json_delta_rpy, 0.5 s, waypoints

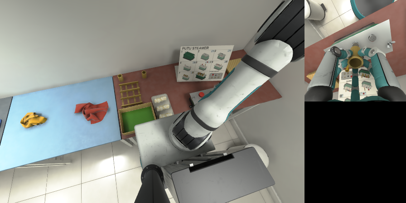R 266 -386 217, 0 0 -100, 98 19 0, 35, tips 0 -24 146, 24 -8 146, 15 21 146, -15 21 147, -24 -8 146. Base. Camera -1 169 936, 42 -11 -90, -27 -96 0

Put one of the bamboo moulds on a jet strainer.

{"arm": {"position": {"x": -4.6, "y": 2.8, "z": -18.4}, "rotation": {"roll": 0.1, "pitch": 0.4, "yaw": 0.0}, "grip": 0.13, "thumb": {"thumb_x": 0.0, "thumb_y": 11.8, "thumb_z": -5.6}, "index": {"index_x": -17.9, "index_y": 6.7, "index_z": -9.0}, "middle": {"middle_x": -10.2, "middle_y": -15.2, "middle_z": -8.6}, "ring": {"ring_x": 10.4, "ring_y": -15.9, "ring_z": -8.5}, "little": {"little_x": 17.2, "little_y": 6.7, "little_z": -9.0}}, "base": {"forward": 0.0, "left": 0.1, "turn_left": 0.0}}
